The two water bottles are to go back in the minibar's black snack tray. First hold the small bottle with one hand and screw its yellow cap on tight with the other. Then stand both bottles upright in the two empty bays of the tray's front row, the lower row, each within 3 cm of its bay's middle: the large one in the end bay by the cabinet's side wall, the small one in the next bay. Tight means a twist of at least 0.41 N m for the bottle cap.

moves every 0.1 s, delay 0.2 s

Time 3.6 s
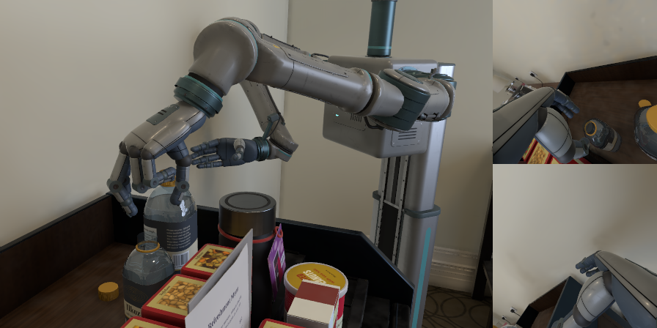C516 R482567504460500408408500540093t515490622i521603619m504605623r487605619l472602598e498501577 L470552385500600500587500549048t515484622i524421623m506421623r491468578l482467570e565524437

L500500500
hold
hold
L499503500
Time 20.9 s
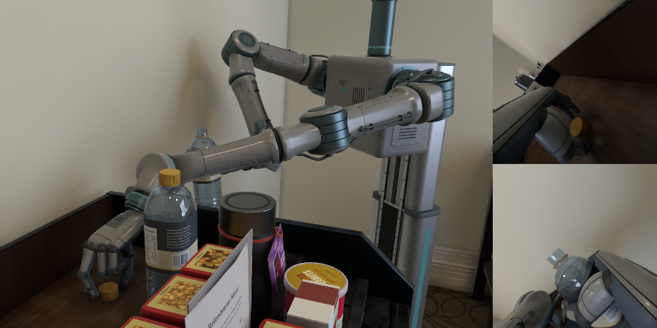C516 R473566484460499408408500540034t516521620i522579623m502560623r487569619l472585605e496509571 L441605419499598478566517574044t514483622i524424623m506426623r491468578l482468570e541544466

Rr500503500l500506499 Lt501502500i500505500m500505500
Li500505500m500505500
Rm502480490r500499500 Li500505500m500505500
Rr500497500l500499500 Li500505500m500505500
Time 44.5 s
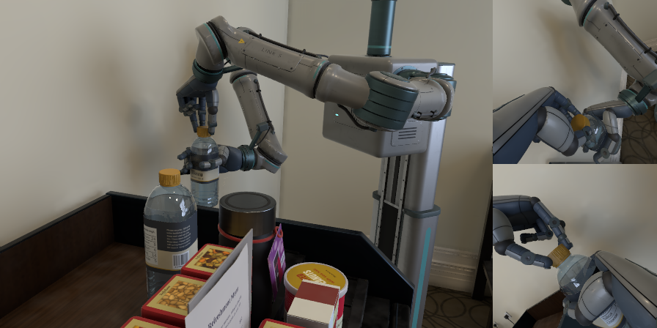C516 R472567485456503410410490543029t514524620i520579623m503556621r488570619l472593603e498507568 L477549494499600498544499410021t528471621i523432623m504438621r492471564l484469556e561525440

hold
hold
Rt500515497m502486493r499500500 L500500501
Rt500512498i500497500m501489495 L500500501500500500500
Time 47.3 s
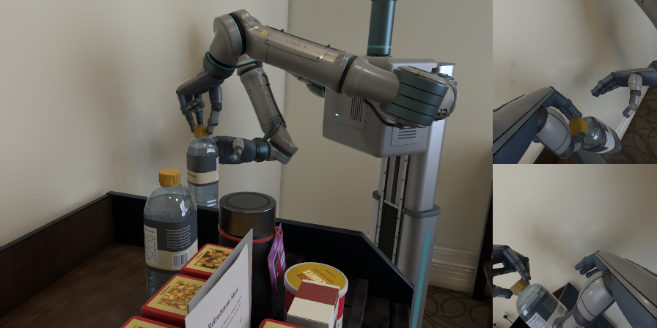C516 R482566505457503410410490543092t515494622i522600620m504601622r487601619l472599600e500499572 L481542476499600498576500435025t514474622i524435623m506432623r492471564l484469556e574521432

L526474462500496499500t505468486i497518494m500518492e527494491
L526475462500496499500e525495493
L526478462500496499500i497517495
L527480461500496500500
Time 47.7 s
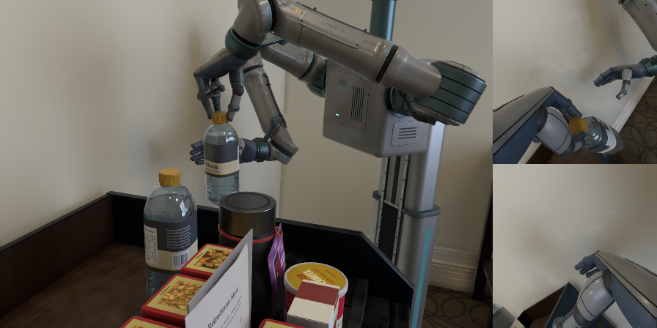C516 R482567505457503410410490543092t515494622i522600620m504601622r487601619l472599600e500499572 L493532460499600499580500440024t515474622i524436623m507433623r492471564l484469556e586519428

R501499500 L528485460500496500500
L529491459500495499500
L530499458500495499500
L529505460500495500500
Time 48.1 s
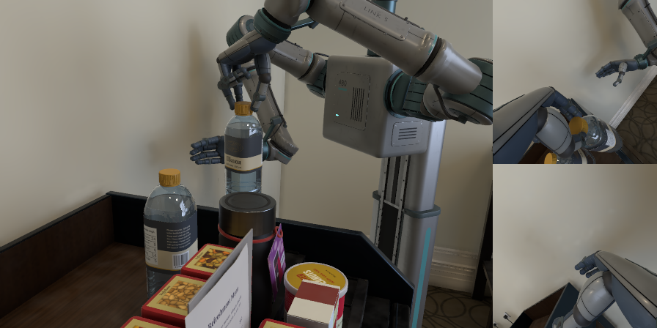C516 R482566505457503410410490543092t515494622i522600620m504601622r487601619l472599600e500499572 L504527444499600499584500445024t515474622i524436623m507433623r492471564l484469556e599518426

L529511462500495500500
L529515463500496499500
L528518463500496499500
L528520462500495500500
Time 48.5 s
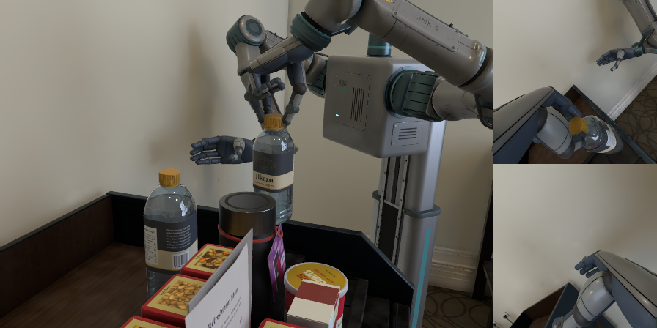C516 R482566505457503410410490543092t515494622i522600620m504601622r487601619l472599600e500499572 L516532427500600499587500451024t515474622i524436623m507433623r492471564l484469556e612522425

L528520463500495500500
L527519465500496500500
L523522468500497500500
L517524472500497500500
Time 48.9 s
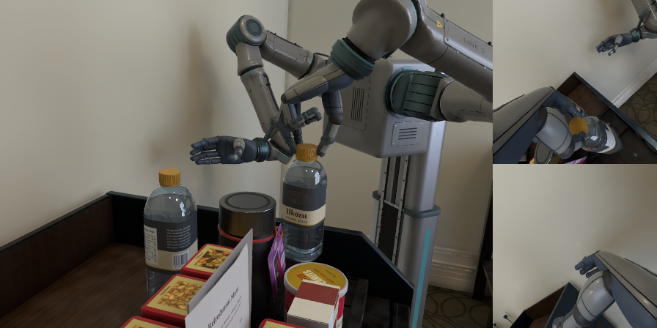C516 R482566504457504410410490543092t515494622i522600620m504601622r487601619l472599600e500499572 L528541411500600499590500457024t515474622i524436623m507433623r492471564l484469556e623525427

L509523479
L503519486
L500516491
L500511494500500500500
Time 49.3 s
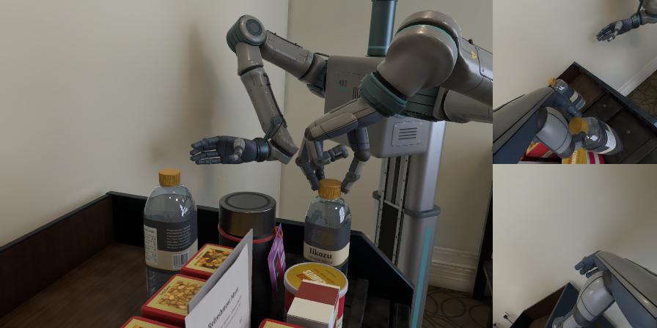C516 R482566504456504410410490543092t515494622i522600620m504601622r487601619l472599600e500499572 L533552401500600500591500460024t515474622i524436623m507433623r492471564l484469556e626527427

L500506497t505467485m499516493
hold
hold
hold
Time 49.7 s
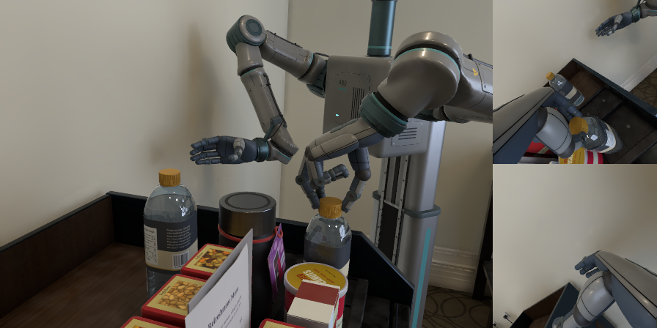C516 R482566504456504410410490543092t515494622i522600620m504601622r487601619l472599600e500499572 L533556399500600500591500460024t516473622i524436623m507432623r492471564l484469556e626527427

hold
hold
R500500501 L500497501
hold
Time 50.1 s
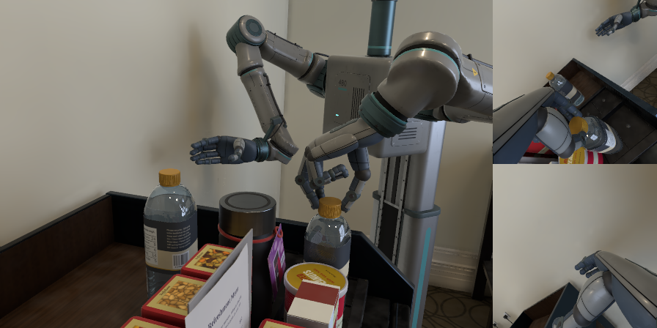C516 R482566504457503410410490543092t515494622i522600620m504601622r487601619l472599600e500499572 L533555399500600500591500460024t516473622i525436623m507432623r492471564l484469556e626527427

hold
hold
L501498501
hold
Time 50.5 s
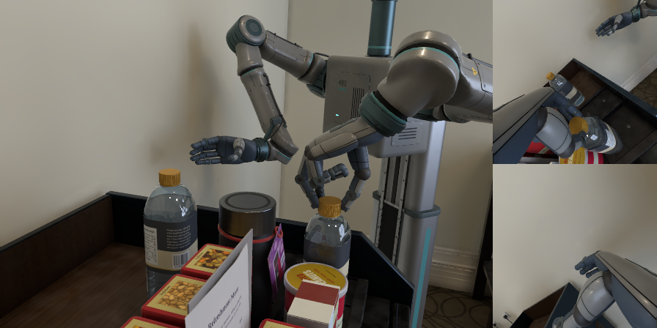C516 R482566505457503410410490543092t515494622i522600620m504601622r487601619l472599600e500499572 L532555399500600500591500460024t516473622i525436623m507432623r492471564l484469556e626527427

hold
hold
hold
hold
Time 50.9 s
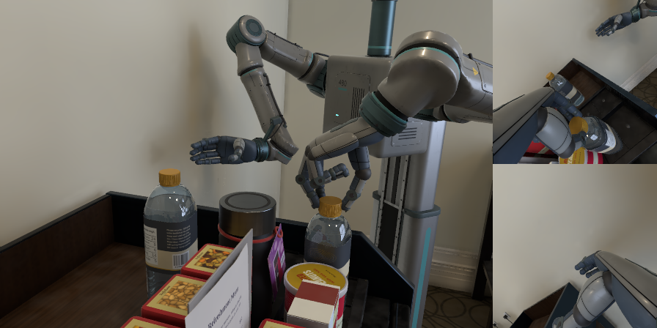C516 R482566505456503410410490543092t515494622i522600620m504601622r487601619l472599600e500499572 L533555399500600500591500460024t516473622i525436623m507432623r492471564l484469556e626527427

hold
hold
hold
hold
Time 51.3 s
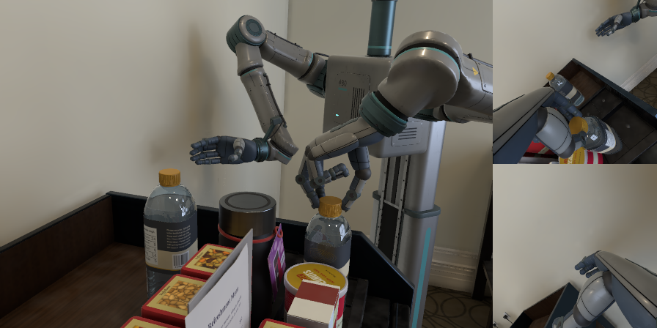C516 R482566505456503410410490543092t515494622i522600620m504601622r487601619l472599600e500499572 L533555399500600500591500460024t516473622i525436623m507432623r492471564l484469556e626527427

hold
hold
hold
L499499500
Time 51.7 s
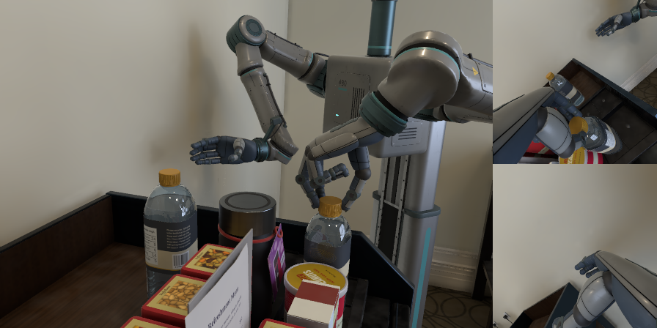C516 R482566505456503410410490543092t515494622i522600620m504601622r487601619l472599600e500499572 L533555399500600500591500460024t516473622i525436623m507432623r492471564l484469556e626527427

L499500500
L499502500
L500503500
L500498501
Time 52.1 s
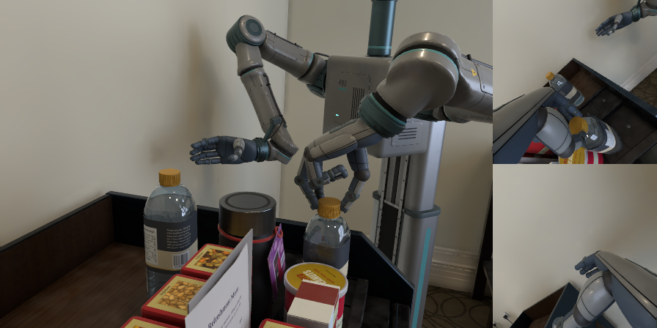C516 R482566505456503410410490543092t515494622i522600620m504601622r487601619l472599600e500499572 L532556399499600500592500460024t516473622i524436623m507432623r492471564l484469556e626527427

hold
L500499500
hold
hold
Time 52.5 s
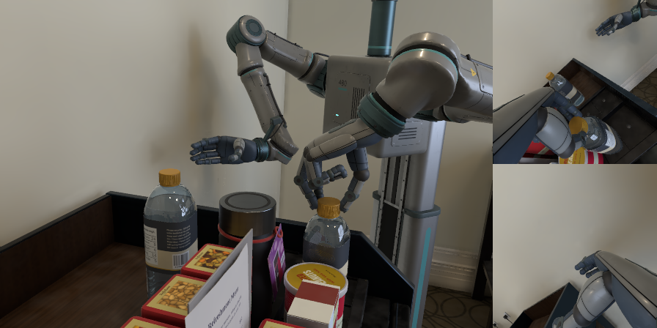C516 R482566505457504410410490543092t515494622i522600620m504601622r487601619l472599600e500499572 L532556399500600500591500460024t516473622i525436623m507432623r492471564l484469556e626527427

hold
hold
hold
hold
